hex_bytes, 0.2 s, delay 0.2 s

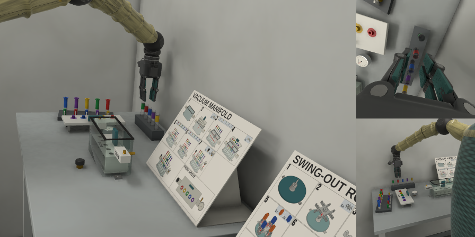R -83 433 1782, -1 100 -1, 93 2 37, 30. Camera 576, 3 28 96, 99 -10 0

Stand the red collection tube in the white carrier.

8097FF8008008007FFBBC
